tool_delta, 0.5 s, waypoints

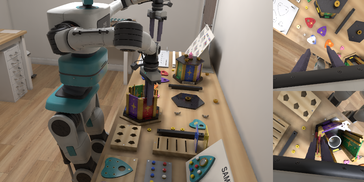R 76 575 1006, 0 100 0, -38 0 93, 16. L 128 396 1481, -1 100 0, 56 0 -83, 61. Base. Camera 683, 2 46 89, 100 -4 0

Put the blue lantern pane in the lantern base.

R499498450500500500500 B500500500
